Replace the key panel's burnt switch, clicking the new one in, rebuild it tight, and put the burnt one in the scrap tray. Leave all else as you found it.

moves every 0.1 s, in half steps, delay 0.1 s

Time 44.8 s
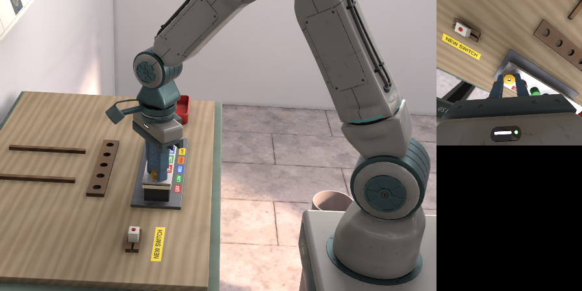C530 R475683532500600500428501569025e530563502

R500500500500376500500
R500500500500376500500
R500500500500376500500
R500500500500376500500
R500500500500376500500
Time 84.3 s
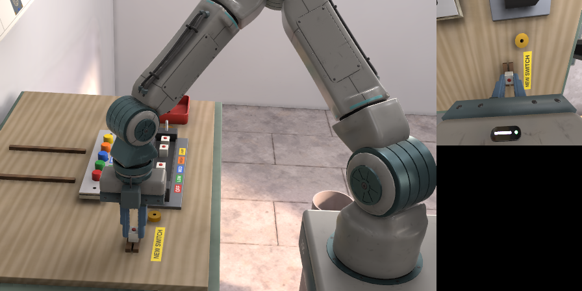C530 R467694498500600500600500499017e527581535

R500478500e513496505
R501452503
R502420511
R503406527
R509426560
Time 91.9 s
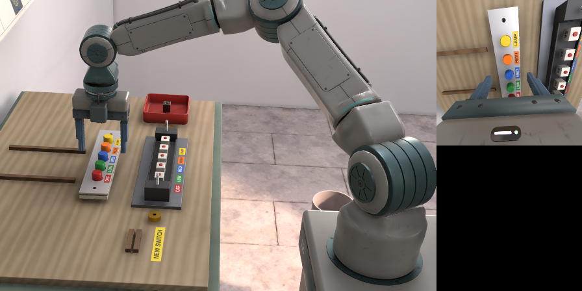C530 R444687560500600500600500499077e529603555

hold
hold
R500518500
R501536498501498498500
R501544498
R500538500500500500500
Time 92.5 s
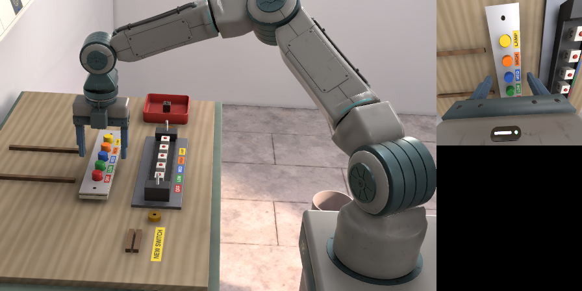C530 R444692560501600500600499500077e527606556

R500526500
R500512500
R500504500
hold
hold
R500498500500500500460
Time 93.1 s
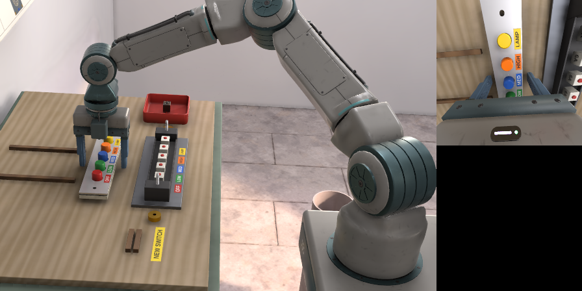C530 R444696560500600500600500500077e527607556

R500498500500500500460
R500498500500500500460
R500500500500500500490
R500496500500500500490
R500478500500500500490
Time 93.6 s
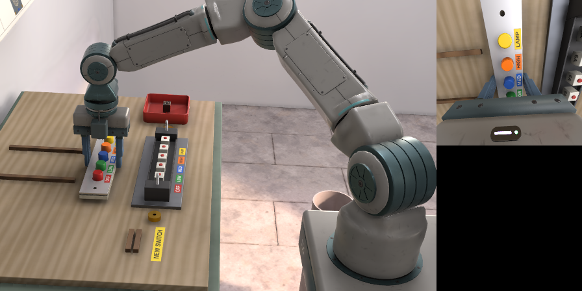C530 R444696560500600500600500500055e527607556

R503454499e511480498
R519426500e530462498
R542414500
R576434501
R602466500
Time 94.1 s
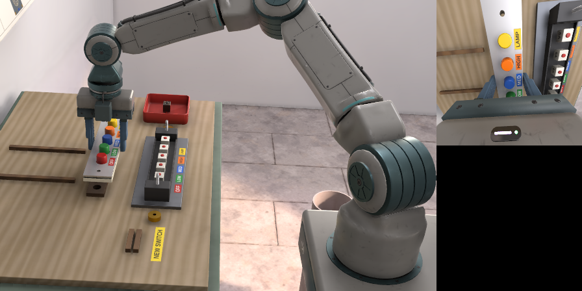C530 R452680560500600500600500500056e537596556

R602492500e589456506
R585500500e573470504
R552502497
R524500498
R507498498
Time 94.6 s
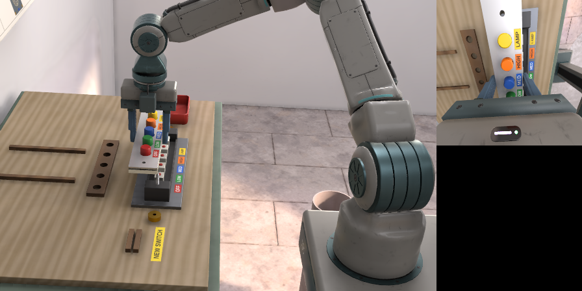C530 R470680560500600500600500500056e552589556

R502498501500502500500
hold
hold
hold
R521500501
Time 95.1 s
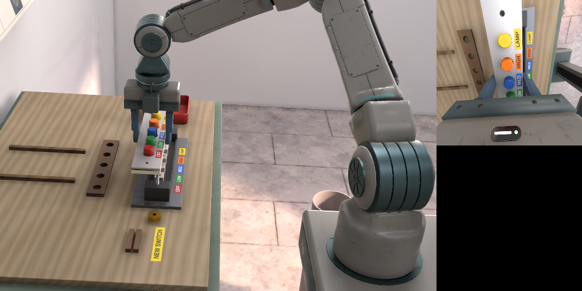C530 R470680560500600500600500499056e552589556

R538502501
R534502499
R513504498
R500506500
R500508500
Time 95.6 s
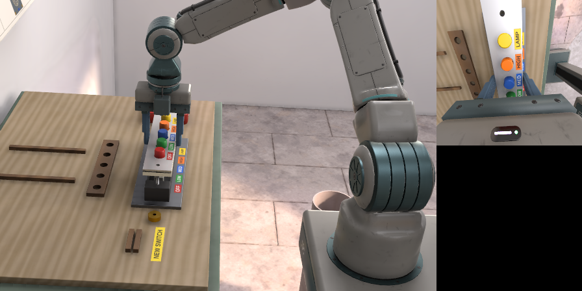C530 R476681560500600500600500499056e556587556

R500508500
R501510498
R500508500
hold
hold
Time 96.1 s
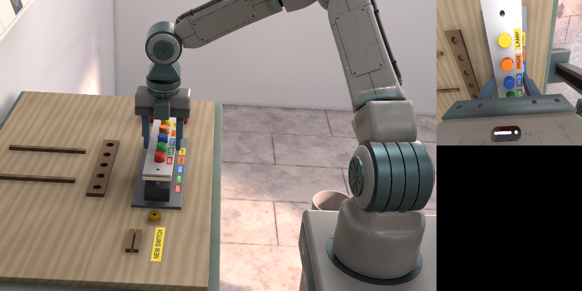C530 R476683560500600500600500499056e556588556

hold
R501506498
R501516498
R500520500
R500516500
R500512500
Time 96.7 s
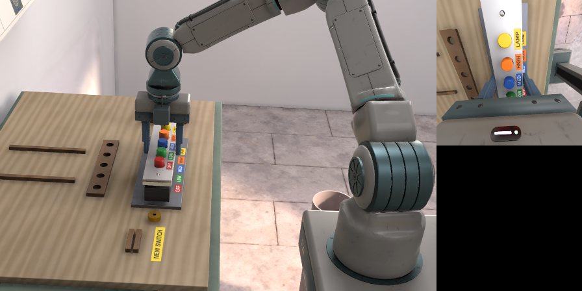C530 R476687560500600500600500499056e555589557

R500508500
R500504500
hold
hold
R500502500500500500514
hold
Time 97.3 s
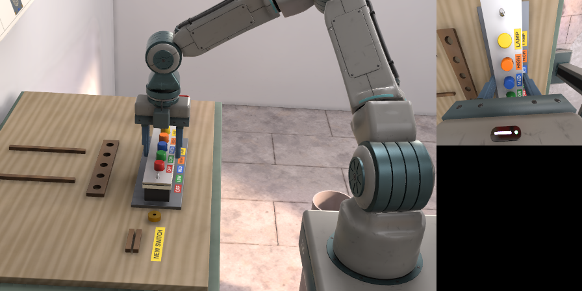C530 R476688560500600500600500499067e554590557

hold
hold
R500490500
R500474500e510492497
R501454498500498500500e515484493
R501442492500496500500e515476486
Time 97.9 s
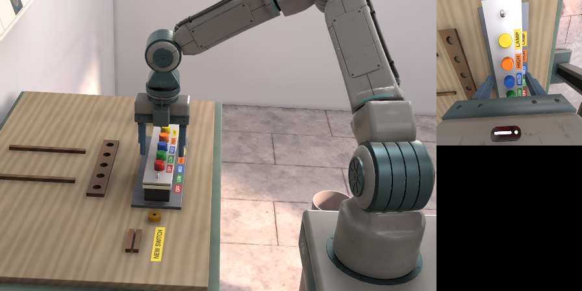C530 R476685560500600500600500499070e556588557

R499448466500482500464e511474481
R499470425500458500500e503480484
R498490396500442500500e494488487
R498500385500436500500
R498502385500434500500
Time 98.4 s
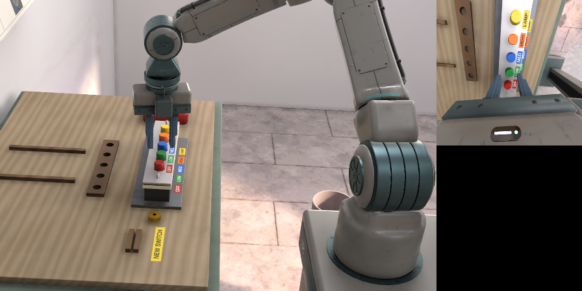C530 R475676544500600500595500530034e556583553

R500500384500434500500
R501514394498440499500e467508497
R499540411498450499500e458524506
R500562441498468499500e454532511
R499570472500486500500e460530511
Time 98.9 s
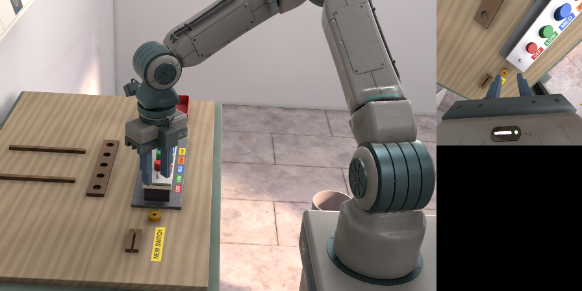C530 R475682518501600500568500573034e546586552

R501556492
R500532500
R500512500
hold
hold
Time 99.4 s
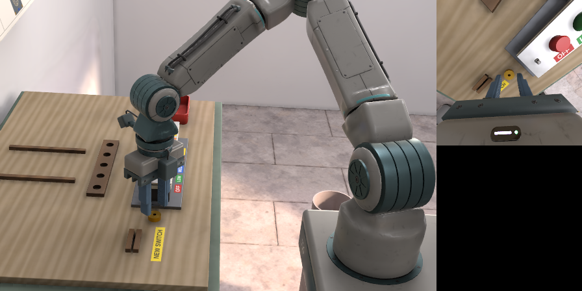C530 R475692516500600500566499575034e542589553

hold
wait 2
R500508500
R500518500
R501524498
R501520498
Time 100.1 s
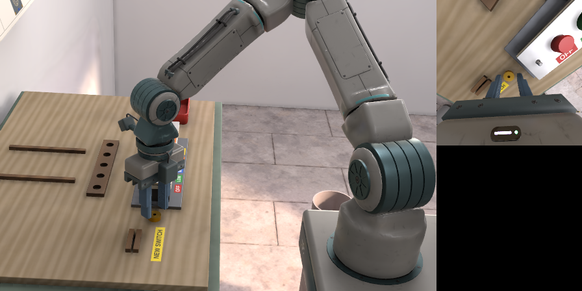C530 R475695516501600500566499575034e541591554

R500514500
R500508500
R500504500
hold
hold
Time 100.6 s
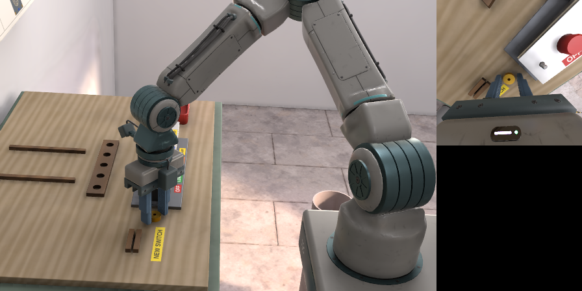C530 R475697516500600500566499575034e540592554

R500500500500498500466
hold
hold
hold
hold
hold
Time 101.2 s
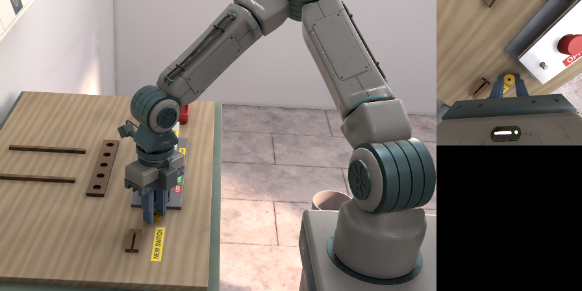C530 R475697516500600500566499576023e540592554

R500480500500498500500
R500458500500492500500
R500430500500474500500e534480499
R501414504500458500500e543484504
R505424534500446500500
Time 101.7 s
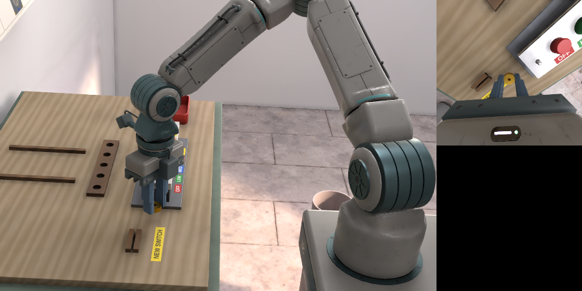C530 R475687516500600500556500583023e546588554

R512450563498440499500
R514482575498448499500
R513498566500462500500
R510504539502478501500
R504502518500490500500
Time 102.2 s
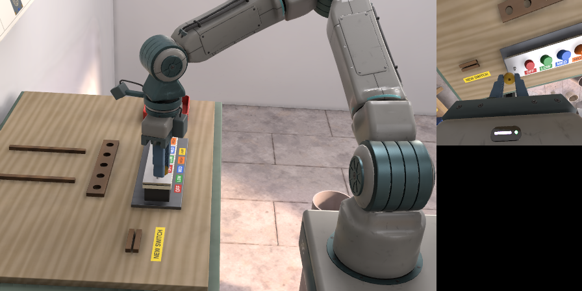C530 R478678531500600500517500599023e557592560

R501502504500496500500
hold
hold
R500498500
hold
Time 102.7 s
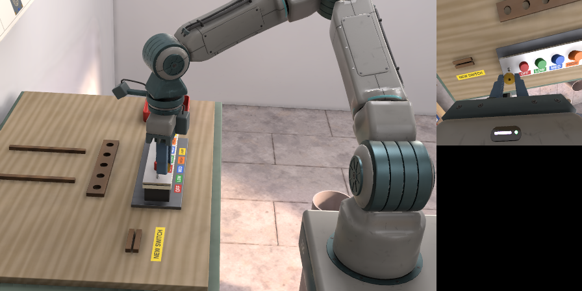C530 R478678532500600500514500599023e558593560

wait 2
R489502502
R477504505
R480506504
R491506501
R501508498
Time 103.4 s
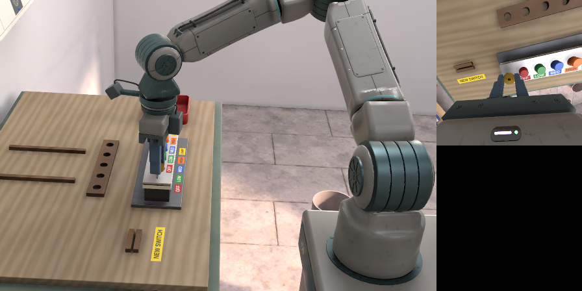C530 R475679533500600500514500599023e555594560

R501510498
R500512500
R500512500
R500508500
hold
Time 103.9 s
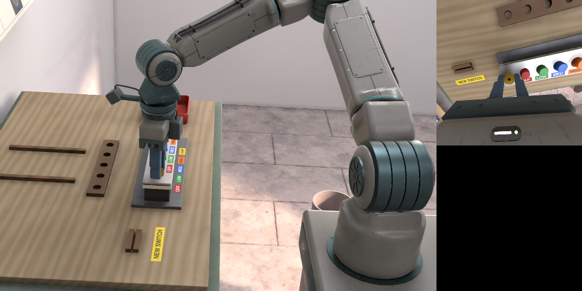C530 R475682532500600500514500599023e554595561

hold
R500500500500548500500e497488490
R500500500500596500500
R500500500500620500500
R500500500500622500500e490454463
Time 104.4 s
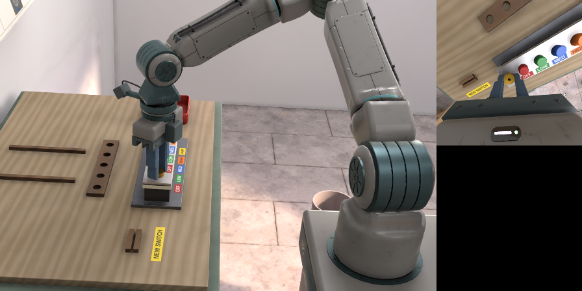C530 R475682532500600500563500578023e553589557

R500500500501622498500
R500500500501622498500
R500502500500622500500e486460455
R500502500501622498500
R500502500501622498500
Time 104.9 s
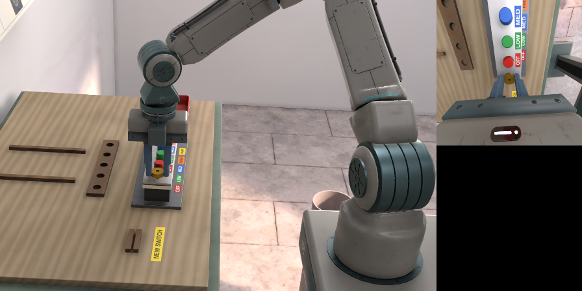C530 R475682532500600500598500482023e550578546

R500502500501622498500e483464452
R500502500503622499500
R498502499501622498500e482472455
R498502499500622500500
R498502499500622500500
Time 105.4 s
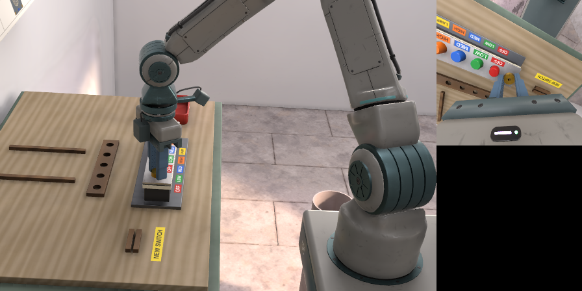C530 R475682532500600500530500405023e545570533

R498502499500622500500e484482461
R498502499500622500500
R498502499500622500500
R498502499500622500500
R498502499500622500500e484488467
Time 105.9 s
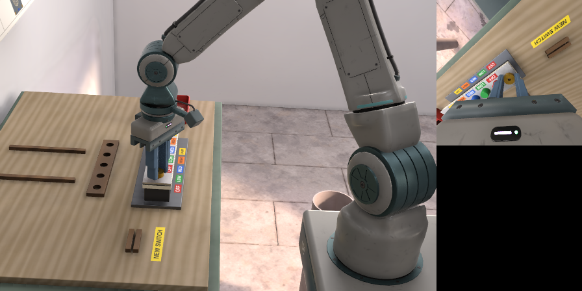C530 R475682532500600500430500429023e541566523

R498502499500622500500
R498502499500622500500
R498502499500622500500e485494469
R498502499500622500500
R498502499500622500500
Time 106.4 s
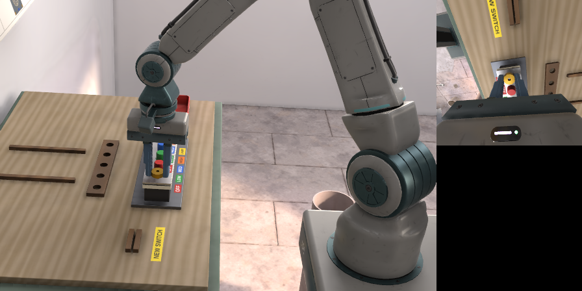C530 R475682532500600500404500529023e537564515

R498502499500622500500e486496474
R498502499500614500500
R498502499500574500500
hold
R498502499500504500500
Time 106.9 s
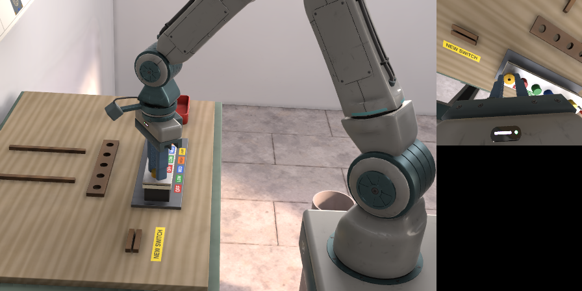C530 R475682532500600500451500587023e534563509

hold
R498502499500492500510
R500502500500450500507
R502500501500404500500
R504496501500380500500e519504532
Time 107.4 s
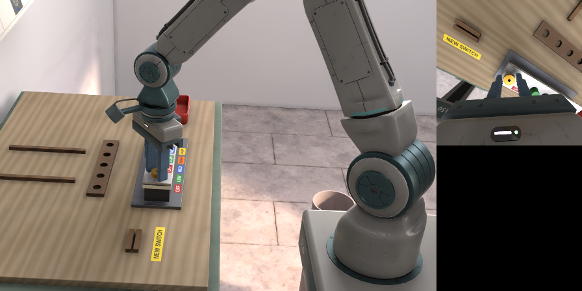C530 R475683532500600500425500567030e535563511

R502494501500376500500
R499492502500376500500
R500492500500376500500
R500492500500376500500e519506532
R500494500500376500500e519508536
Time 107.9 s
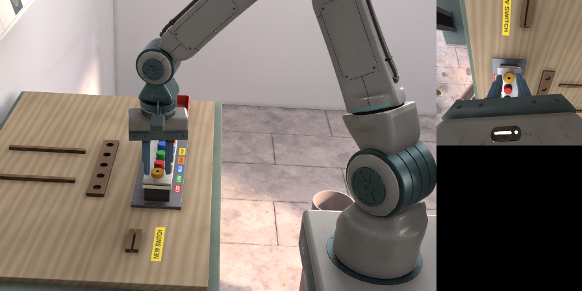C530 R475681532500600500407500464030e540564519

R500496500500376500500
R500498500500376500500
R500498500500376500500e516516539
R500500500500376500500
R500500500500376500500
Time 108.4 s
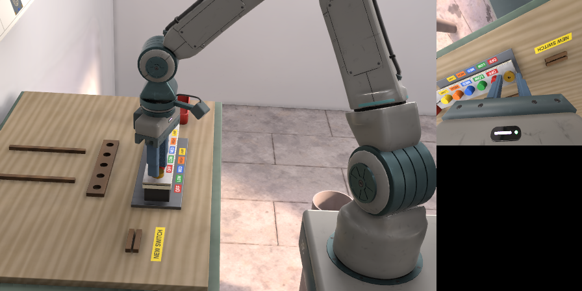C530 R475680532500600500490500401030e545567528

R501500498500376500500e516522546
R500500500500378500500
R501502503500378500500e516530550
R500504500500376500500
R501506498500376500500e513538553
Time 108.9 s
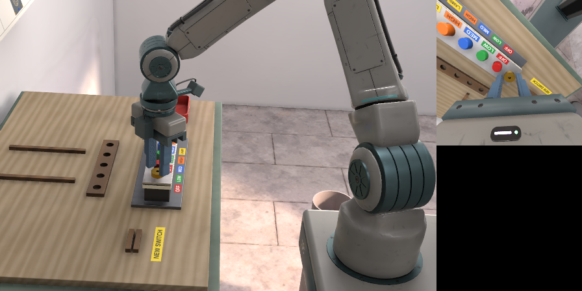C530 R475680532500600500584500445030e549574540

R500508500500376500500
R500508500500376500500
R500508500500376500500e513548549
R500506500500376500500e513552549
R500504500499376502500
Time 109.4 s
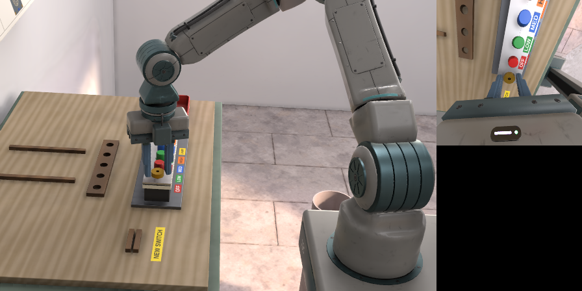C530 R475682532501600500587499550030e552585553

R498502499499392502470
R500502500500474500500
R500502500500564500500e494478481
R500502500500614500500
R500502500500626500500
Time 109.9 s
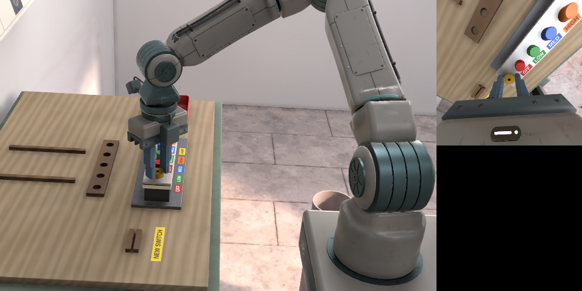C530 R475682532500600500586500551025e552585553

R500502500501626498500e484456454
R500502500501624498500
R500502500500624500500
R500502500501624498500e483464452
R500502500501624498500
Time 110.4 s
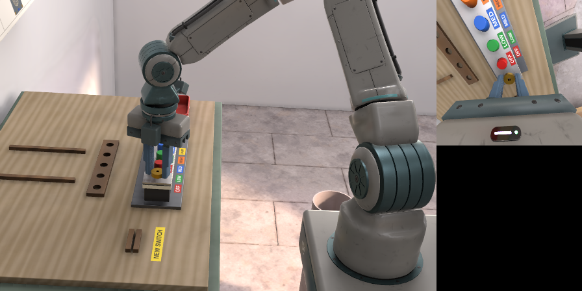C530 R475682532500600500585500447025e548575541

R500502500500624500500
R498502499500624500500e482474455
R498502499500624500500
R498502499500624500500
R498502499500624500500
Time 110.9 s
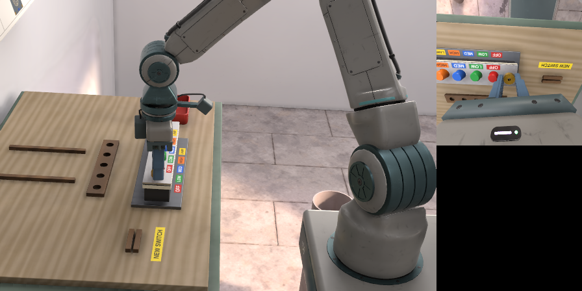C530 R475682532500600500491500400025e543568529

R500502500500624500500e485486465
R500502500500624500500
R499502502500624500500
R499502502500624500500
R499502502500624500500e485494469
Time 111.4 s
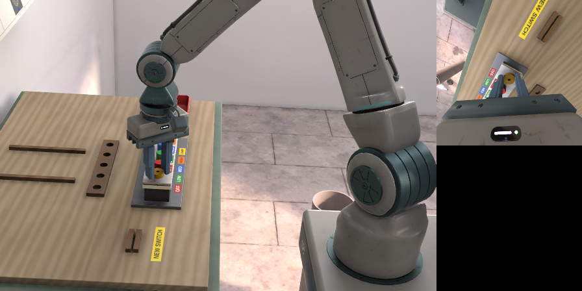C530 R475682532500600500407500463025e539564519

R499502502500624500500
R500502500500624500500
R500502500500624500500
R500502500500624500500e488496475
R500502500500616500500
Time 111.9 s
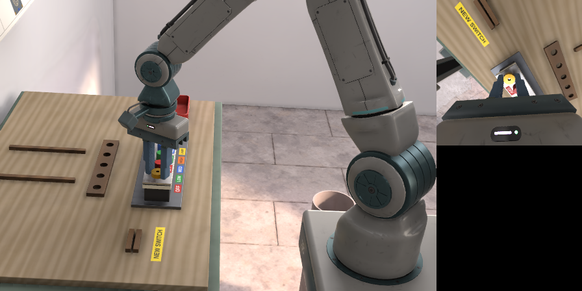C530 R475682532500600500425500566025e535563511

R500502500500576500500
hold
R502502501500506500500
hold
hold
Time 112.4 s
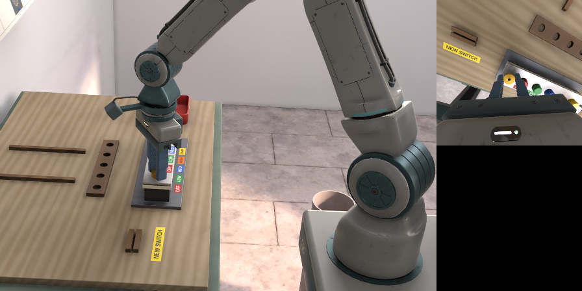C530 R475682532500600500451500587025e534563509

R500502500500450500510
R500502500500400500505
R500498500500376500500e517504531
R500494500500376500500
R500490500500376500500
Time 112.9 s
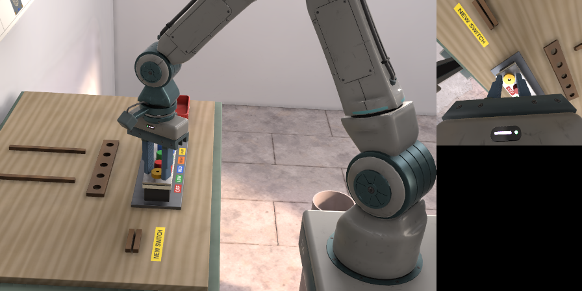C530 R475682532500600500404500529030e537564514

R500492500500374500500
R500492500500376500500e520504533
R499492502500376500500e521506537
R499494502500376500500e519508536
R500498500500376500500
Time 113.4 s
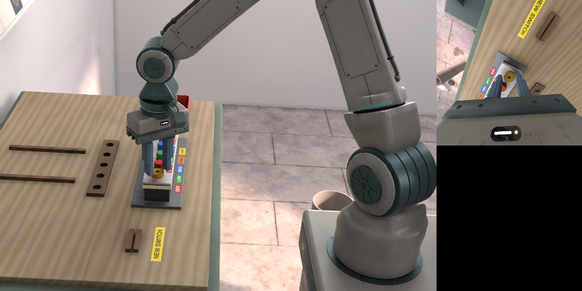C530 R475680532500600500431500428030e542565522

R501500498500376500500
R501500498500376500500e517516542
R500500500500376500500
R499500502500376500500
R500500500500376500500e517526548
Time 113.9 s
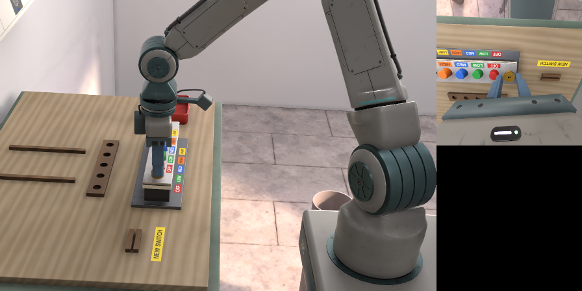C530 R475680532500600500533500406030e546569532

R500502500500376500500
R500506500500376500500
R500508500500376500500
R501508498500376500500e513542553
R500508500500378500500e513548555
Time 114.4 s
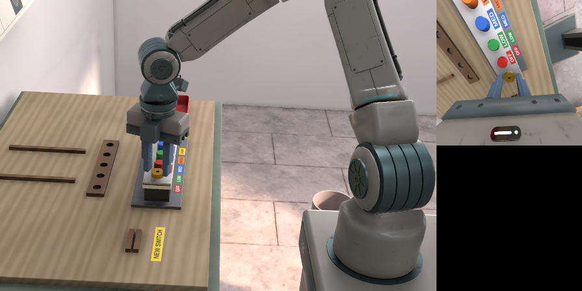C530 R475681532500600500599500487030e550577545

R499508502500378500500e512548551
R500508500500376500500e509548546
R500504500500376500500e510548544
R500502500500392500470
R500500500500474500500
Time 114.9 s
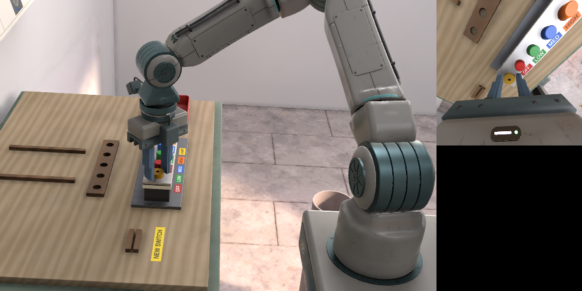C530 R475682532500600500560500580024e553589557

R501500498500562500500e495476479
R501500498500614500500
R501500498500626500500
R501500498500626500500e486456455
R501500498500624500500
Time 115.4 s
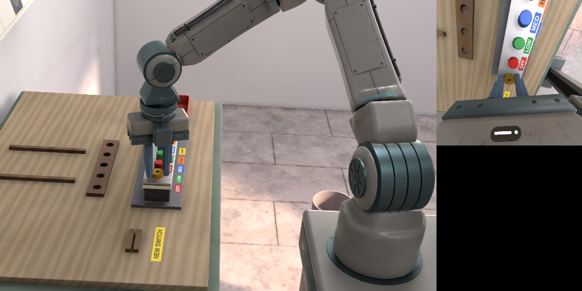C530 R475683532500600500600500509023e551580548

R501500498500624500500
R499500497500624500500e483466452
R499502497500624500500
R498502499500624500500
R498502499500624500500
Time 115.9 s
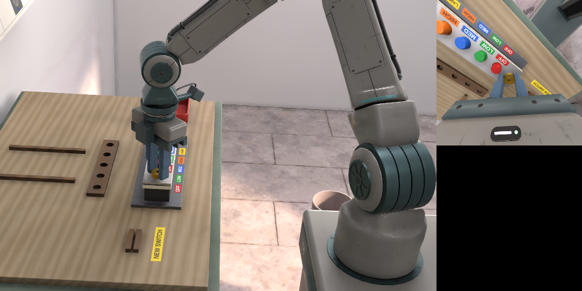C530 R476683532500600500554500416023e546571536

R498502499500624500500e481480457
R498502499500624500500
R498502499500624500500
R498502499500624500500
R498502499500624500500e484488467
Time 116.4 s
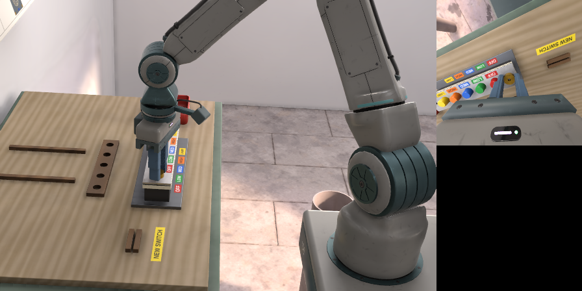C530 R476683532500600500449500414023e541566524

R497502501500624500500
R497502501500624500500
R497502501500624500500
R499502502500624500500
R499502502500624500500e488494475
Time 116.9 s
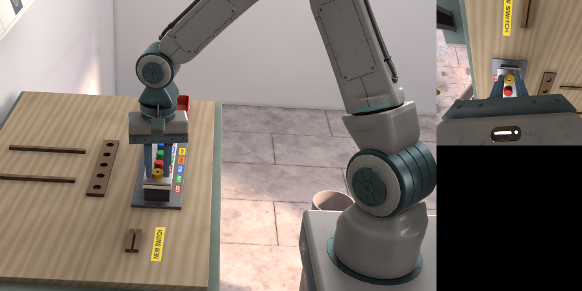C530 R475683532500600500400500506023e537564515

R499502502500624500500
R499502502500624500500
R499502502500616500500
R500502500500576500500
hold
